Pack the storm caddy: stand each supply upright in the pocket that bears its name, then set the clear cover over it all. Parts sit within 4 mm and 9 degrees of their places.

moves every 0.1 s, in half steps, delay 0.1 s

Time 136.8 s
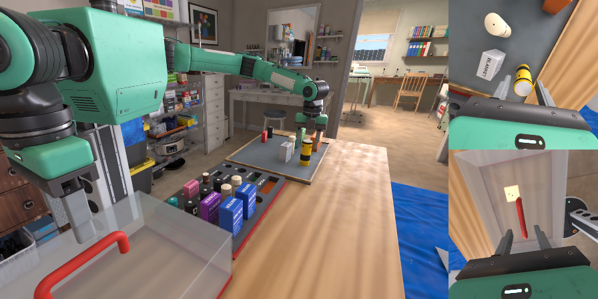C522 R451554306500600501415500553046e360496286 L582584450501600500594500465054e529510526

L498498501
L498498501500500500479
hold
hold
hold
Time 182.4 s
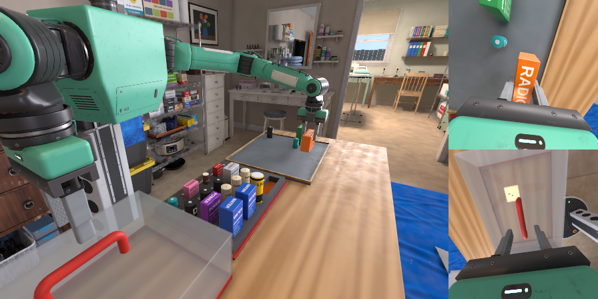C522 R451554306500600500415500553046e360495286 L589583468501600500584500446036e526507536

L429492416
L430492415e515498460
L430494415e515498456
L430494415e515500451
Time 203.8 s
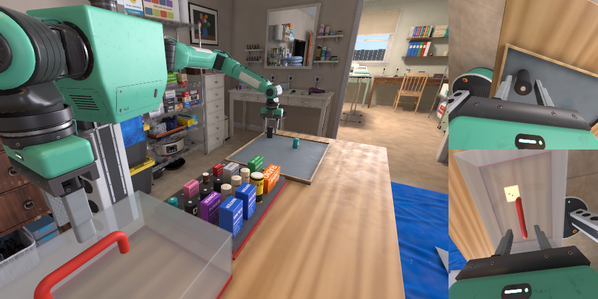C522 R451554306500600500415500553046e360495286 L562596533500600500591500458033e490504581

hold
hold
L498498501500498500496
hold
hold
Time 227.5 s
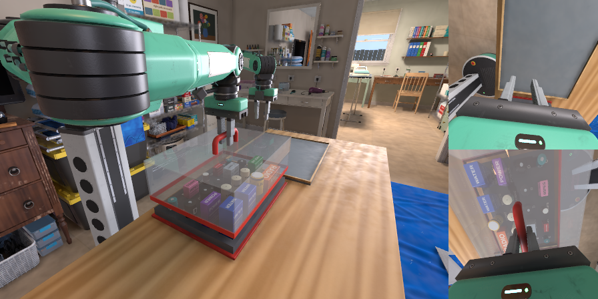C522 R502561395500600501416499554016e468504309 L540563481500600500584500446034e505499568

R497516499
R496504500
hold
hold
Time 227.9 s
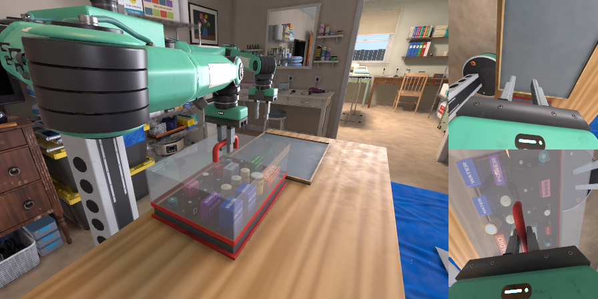C522 R502564395499600501416499554016e468506309 L540563481500600500584500446034e505499568

hold
R499496498
R499500498
R498502496501500502500
R497504497
R497506499
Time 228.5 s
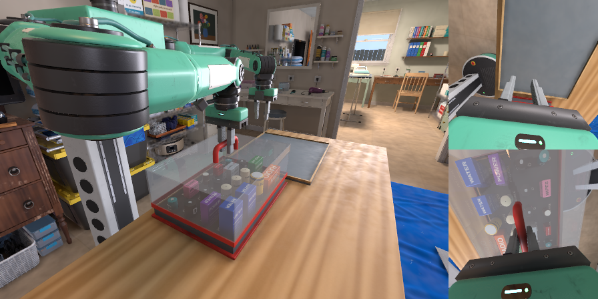C522 R503565395499600501416498554016e467507309 L540563481500600500584500446034e505499568

R498506501
R497506499
R496506500
R496506500
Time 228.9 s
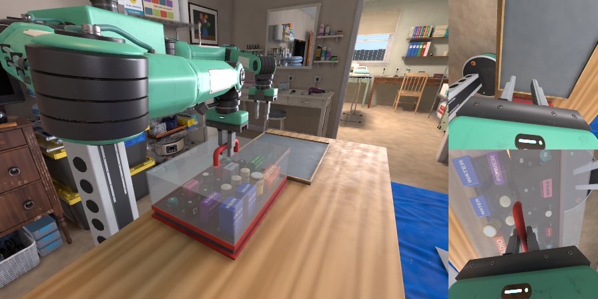C522 R503567395499600501416498554016e467508309 L540563481500600500584500446034e505499568

R497506499
R497506499
R497506499
R497504499
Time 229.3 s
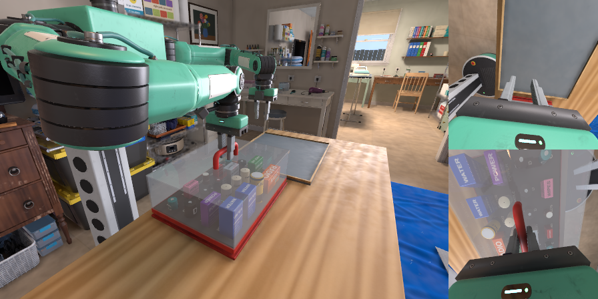C522 R502570395499600501416498554016e467510309 L540563481500600500584500446034e505499568

R497504499
hold
R497494499
hold
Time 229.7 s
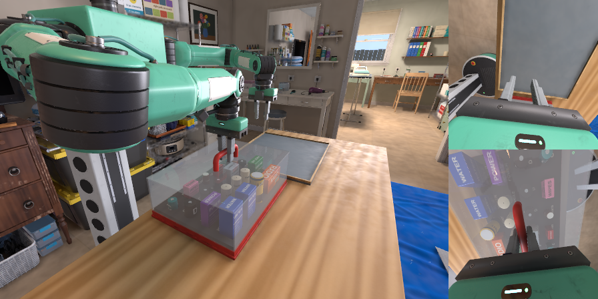C522 R502571395499600501416498554016e467510309 L540563481500600500584500446034e505499568

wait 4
R497500499500500500534
hold
hold
hold
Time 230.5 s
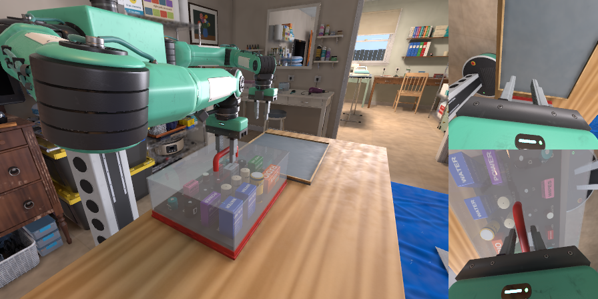C522 R502571395499600501416498554050e467510309 L540563481500600500584500446034e505499568

R497498499
R497488499
R497474499
R493448499
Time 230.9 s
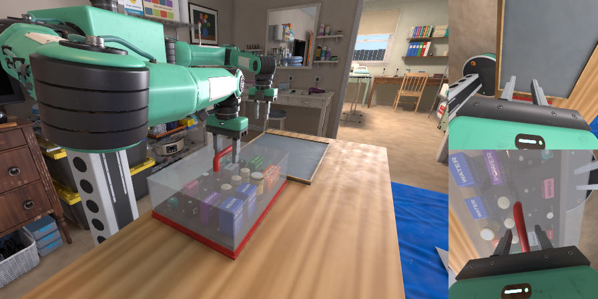C522 R503569395499600501416498554050e467509309 L540563481500600500584500446034e505499568

R489422494
R469412485
R447414476
R437430472
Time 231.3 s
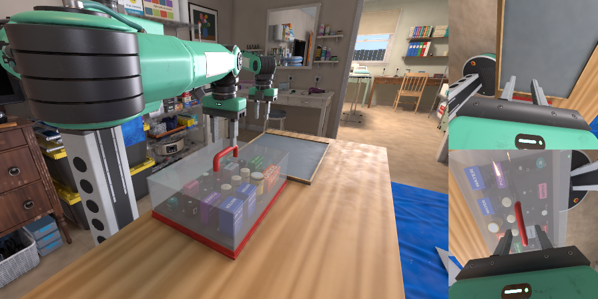C522 R498553393499600502416498554050e464500305 L540563481500600500584500446034e505499568

R438448471
R452470478
R470490487
R486502493
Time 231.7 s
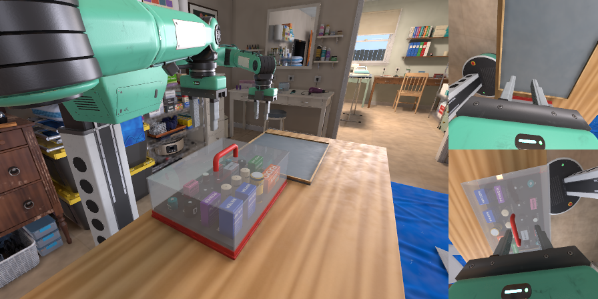C522 R487543388499600502416498554050e458496299 L540563481500600500584500446034e505499568

R495502498
hold
hold
R497498499499500498500
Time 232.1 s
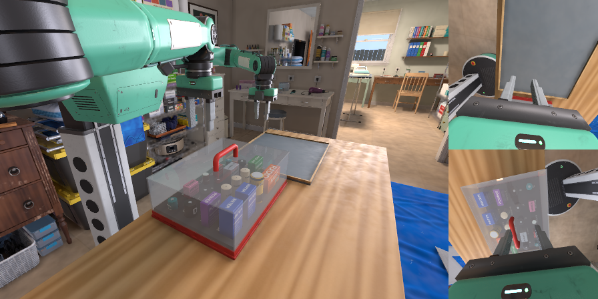C522 R486544388498600502416498554050e457496299 L540563481500600500584500446034e505499568

hold
hold
hold
hold
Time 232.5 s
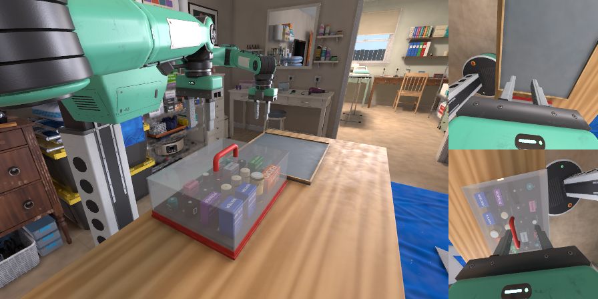C522 R486544387499600501416499554050e457496299 L540563481500600500584500446034e505499568

hold
hold
hold
hold
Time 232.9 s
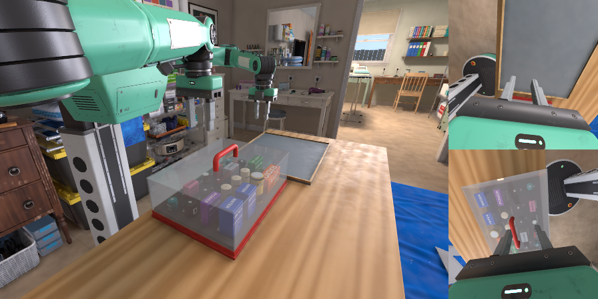C522 R486544387499600501416499554050e457496299 L540563481500600500584500446034e505499568

hold
hold
hold
hold
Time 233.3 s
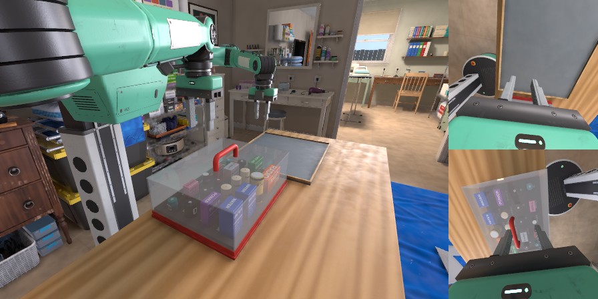C522 R486544387499600501416499554050e457496299 L540563481500600500584500446034e505499568

done
